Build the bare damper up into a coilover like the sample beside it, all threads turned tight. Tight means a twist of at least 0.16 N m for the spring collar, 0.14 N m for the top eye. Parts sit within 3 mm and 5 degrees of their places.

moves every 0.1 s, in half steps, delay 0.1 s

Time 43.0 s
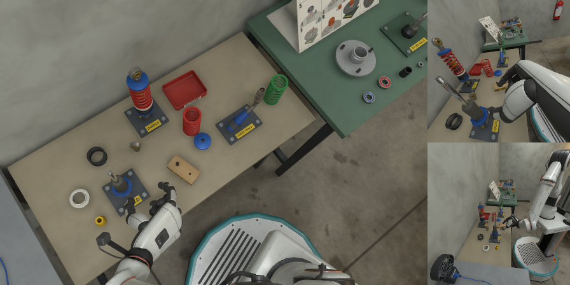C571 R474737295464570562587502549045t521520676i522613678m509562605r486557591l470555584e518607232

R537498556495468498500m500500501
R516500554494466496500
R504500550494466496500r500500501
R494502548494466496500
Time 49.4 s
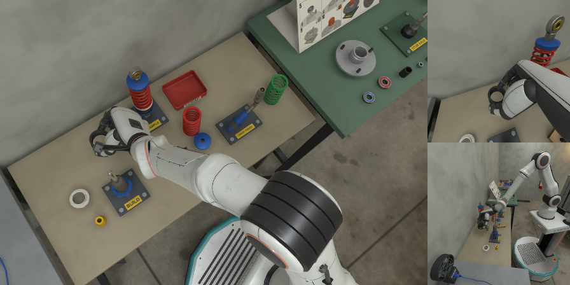C571 R438737333439579492501510599031t521531677i521602678m509564589r486560580l469560572e530607262

R525440492500522504500
R523444488500520504500
R522442486502520504500
R521440483501520502500
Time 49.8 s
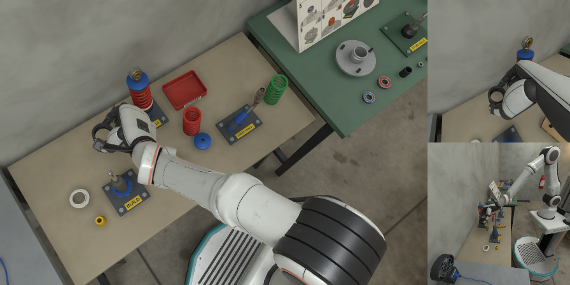C571 R443724332436576503517510598031t521531677i521602678m509564589r486560580l469560572e538600253

R519440479500520500500
R519438473499518498500
R518438466498516496500
R519434457496518495500
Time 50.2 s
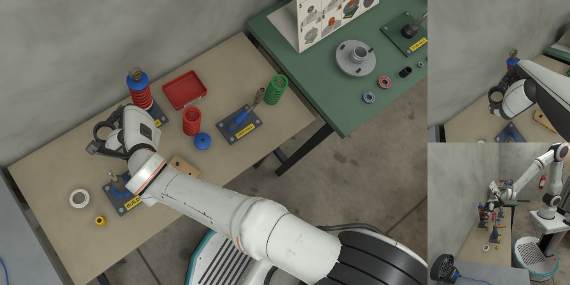C571 R447710328437576513532510594031t521531677i521602678m509564589r486560580l469560572e546596243

R518428445495518493500
R514424431493514490500
R512430421492512486500
R509448418491508484500
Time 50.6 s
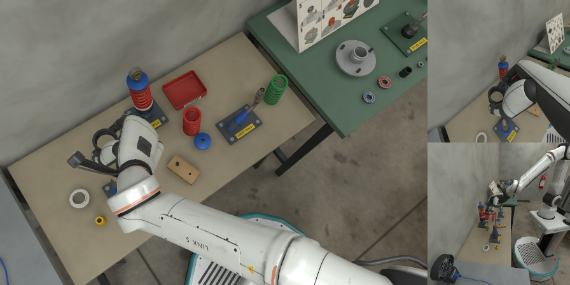C571 R452695316443580519544510589031t521531677i521602678m509564589r486560580l469560572e557593234

R505478429491502484500
R500512448493500488500
R498546470495498493500
R500568489497498497500
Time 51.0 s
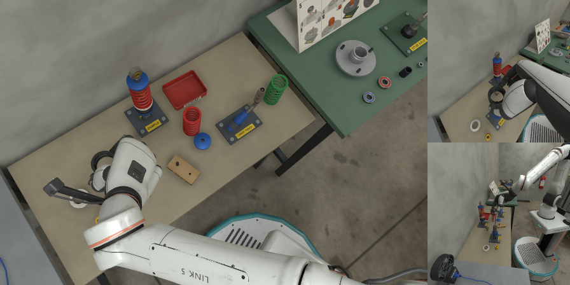C571 R453693302451586518548510587031t521531677i521602678m509564589r486560580l469560572e561592231

R502576499
R503580501
R502580499
R502574499
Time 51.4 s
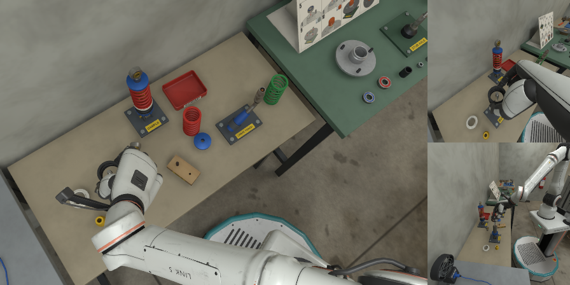C571 R453710301452586516547510587031t521531677i521602678m509564589r486560580l469560572e553593234

R502556499
R503540501
R503516501
R503502501
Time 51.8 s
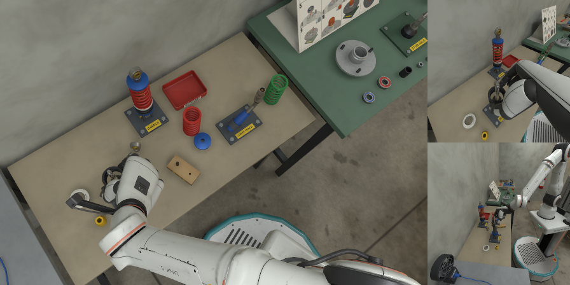C571 R453722301452586516547510587031t521531677i521602678m509564589r486560580l469560572e545595236

hold
R502498499
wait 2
R502510499
R502524499
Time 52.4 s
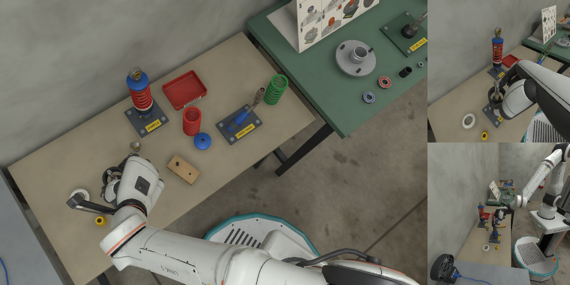C571 R453722301452586516547510587031t521531677i521602678m509564589r486560580l469560572e544595236

R503540501
R503550501
R503558501
R502562499
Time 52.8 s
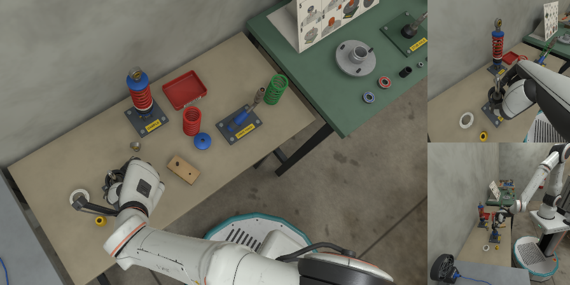C571 R453732301452586516547510587031t521531677i521602678m509564589r486560580l469560572e538597238

R502554499t500520495r499501499
R504542498
R504526498
R504518500
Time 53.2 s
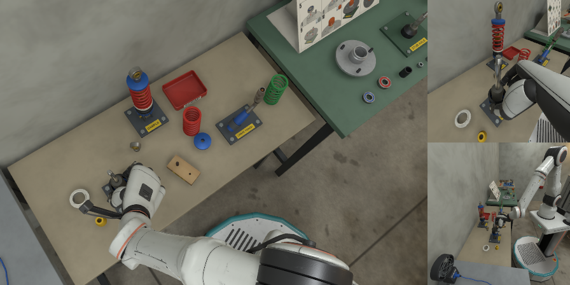C571 R453743301452586516547510587030t520531676i521602678m509564589r485561579l469560572e529601241

R503508501
R503502501
R502500499
hold
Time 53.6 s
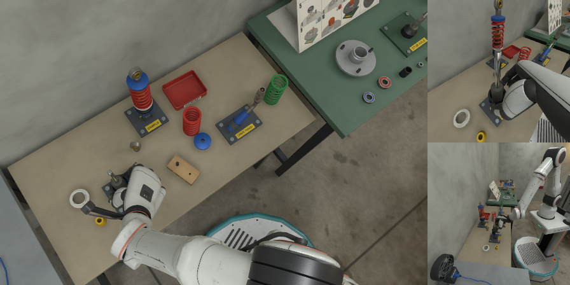C571 R453745301452586516547511587030t520532676i521602678m509564589r485561579l469560572e527603242

hold
Rt501514497i502485497
Rt501505499i501495499
Rt500499500i500501500
Rt500499500i500501500
Rt500498500i500501500
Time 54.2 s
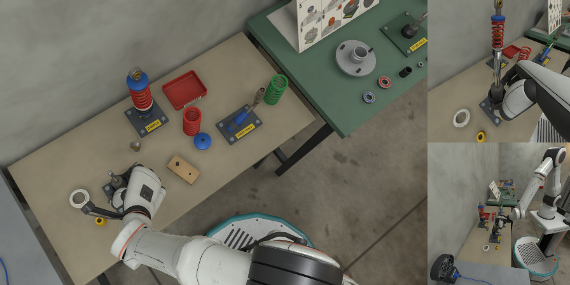C571 R453745301452586516547511587032t521530676i521604678m509564589r485561579l469560572e527603242

Rt500498500i500502500
Rt500495500i500505500m500499502r500499502l500499502
Rt500495500m500499508l500500504
Ri500502500m500497511r500497509l500498505
Rt501498500m500498511r500498506l502497508
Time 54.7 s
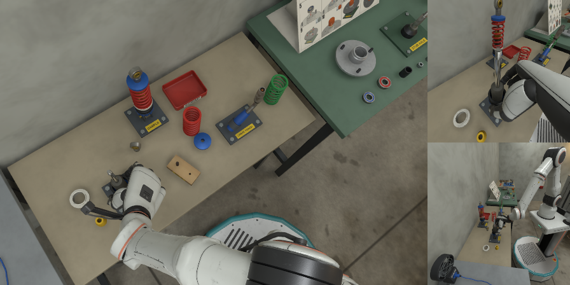C571 R453745301452586516547510587039t520525676i521609678m509563594r485560581l468559575e527603242

R504496500t501497500i500502500m499500508l501498505
R514480496t500496500i500504500r500500503
R523460493m500501503l500500502
R533442486r500500503
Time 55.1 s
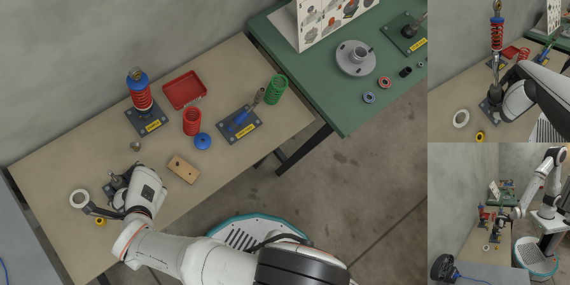C571 R454742301452586516547510587044t521521676i521612678m508562604r485558588l469557581e528602242

R536434478t500498500i500502500r500500503l501500502
R529434462498502501500r500500503l501499502
R518442445r500500503
R497462425500502500500
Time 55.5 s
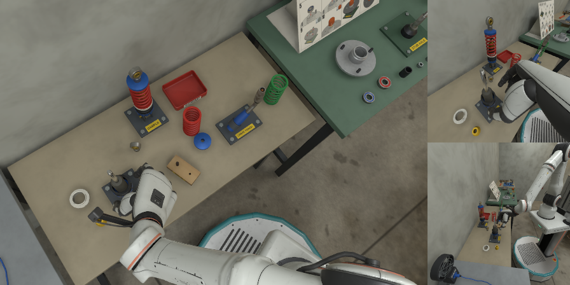C571 R461728294451586516548511587047t521519676i521614678m509562605r486558592l469556584e544595236

R471486417500504500500
R448506413500506500500
R434520421499506498500
R423530435501506497500
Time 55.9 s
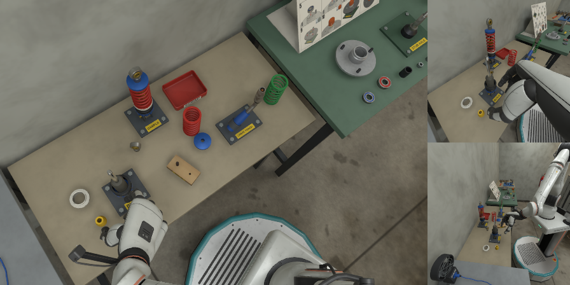C571 R454726276452586519552510585047t521519676i521614678m509562605r486558593l470556584e544595231

R414536451500508496500
R413542480500508494500
R419546513501508493500
R432552544501508493500
